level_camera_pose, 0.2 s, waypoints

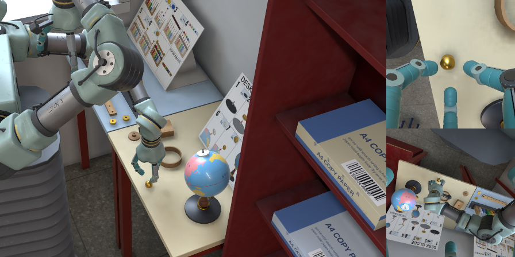R -249 922 1181, 0 100 0, -27 0 96, 142, tips 0 -82 147, 71 41 147, -71 41 147. L -46 1471 1266, 0 100 0, 63 0 78, 37, tips 0 27 147, 23 -13 147, -22 -13 146. Base. Camera 1533, 5 70 71, 100 -7 0
R438731545500600500473500596142t500500500i500500500m500500500 L489868566500600500563500578037t500500500i500500500m500500500 B500500500

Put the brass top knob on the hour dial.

L488871566t500500501
